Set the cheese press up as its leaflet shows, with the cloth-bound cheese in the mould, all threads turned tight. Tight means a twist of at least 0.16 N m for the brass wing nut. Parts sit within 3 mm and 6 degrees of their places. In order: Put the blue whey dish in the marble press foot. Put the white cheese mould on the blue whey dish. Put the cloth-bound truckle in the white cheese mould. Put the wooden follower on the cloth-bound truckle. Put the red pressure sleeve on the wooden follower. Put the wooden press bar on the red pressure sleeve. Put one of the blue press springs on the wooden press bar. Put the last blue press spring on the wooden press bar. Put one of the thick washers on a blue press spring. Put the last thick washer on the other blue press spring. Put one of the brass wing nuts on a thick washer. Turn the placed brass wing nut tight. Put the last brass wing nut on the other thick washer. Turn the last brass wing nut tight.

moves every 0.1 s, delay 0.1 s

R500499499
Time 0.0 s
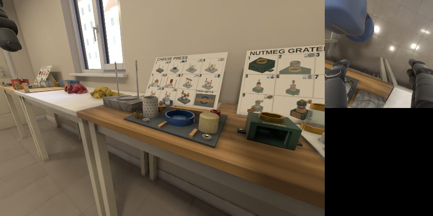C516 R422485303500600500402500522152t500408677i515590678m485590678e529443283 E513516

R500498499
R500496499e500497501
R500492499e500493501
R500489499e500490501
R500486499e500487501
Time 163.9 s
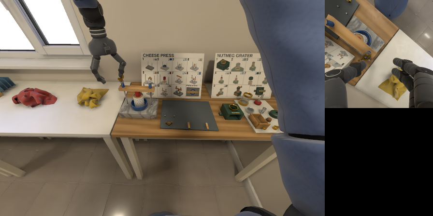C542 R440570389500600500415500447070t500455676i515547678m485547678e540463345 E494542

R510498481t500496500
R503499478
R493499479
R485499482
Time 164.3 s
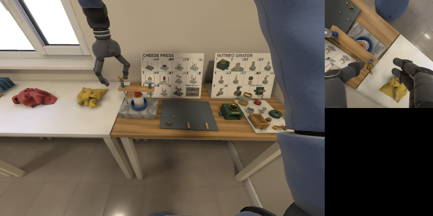C542 R444570382500600500415500447075t500449677i515547678m485547678e547462345 E494542

R480500489t500502500e482501498
R478499496t500504500
R480499505
R483499513t500505500
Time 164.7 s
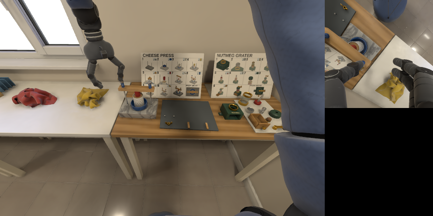C542 R438570378500600500415500447077t500448677i515547678m485547678e541462344 E494542

R490500519t500504500
R498500521t500503500
R508500518
R515499514t500499500
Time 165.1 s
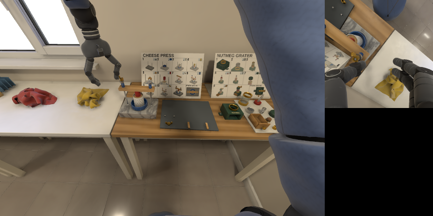C542 R434570385500600499415500447069t500455677i515547678m485547678e535464345 E494542

R520499506t500497500
R521499498t500496500e519497501
R518499490t500495500
R514498483t500495500
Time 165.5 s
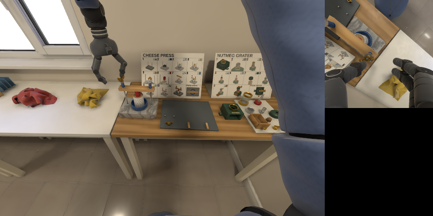C542 R441570388500600500415500447069t500455676i515547678m485547678e542463345 E494542

R505498479t500496500
R498499479
R495500487
R497499496
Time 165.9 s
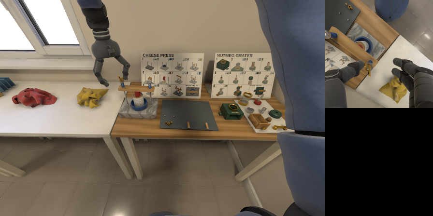C542 R444570381500600500415500447075t500449677i515547678m485547678e547462345 E494542

R503499504t500502500
R508499507t500503500
R507499505
hold
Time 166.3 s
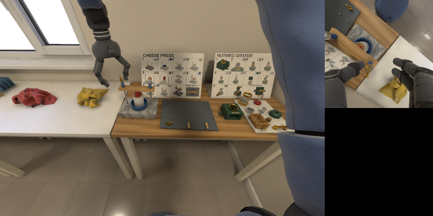C542 R445570382500600500415500447074t500450677i515547678m485547678e548462345 E494542

hold
hold
hold
R500499500t500504495i500495494m500496494
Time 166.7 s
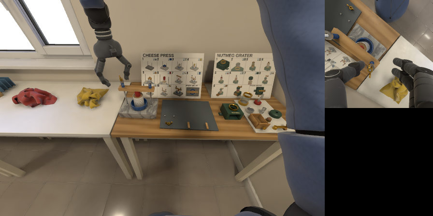C542 R446570383500600500415500447073t500451677i515547678m485547678e548462345 E494542

R500499501501500500500t500505494i500495493m500495493
R501500503t500505493i500495493m500495493
R502501504t500505492i500496492m500496492
R502502506t500504493i500496493m500496493
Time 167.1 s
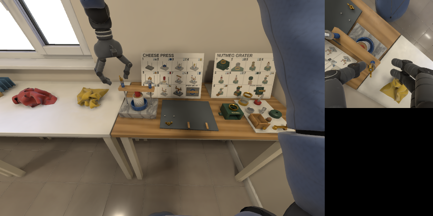C542 R446570384500600500415500447062t500456671i515541671m485541672e549462345 E494542

R502502507t500503495i500496493m500496493
R502502508t500502497i500496494m500496494
R503503507t500501497i500496496m500496495
R503503506t500502497i500496498m500496498e499502501
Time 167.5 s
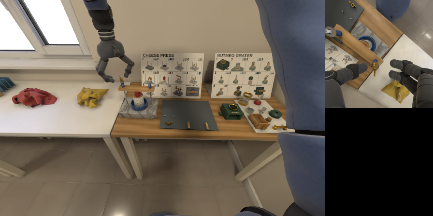C542 R448571387500600500415500447051t500461663i515535662m485535663e549463346 E494542

R502503505t500503496i500496499m500496499
R500502504t500503498i500494500m500495500
R500503502t500504499i500495500m500495500
R500503500t500504500i500495500m500495500
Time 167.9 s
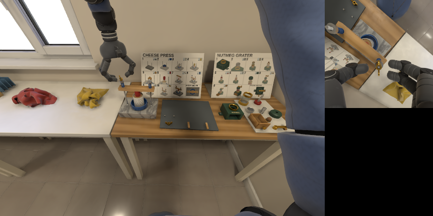C542 R449573390500600500415500447043t500464659i515530660m485530660e549463347 E494542

R500503499i500495500m500495500
R499502499t500506500i500495500m500495500
R499501499i500495500m500495500
R499500499t500505500i500495500m500495500
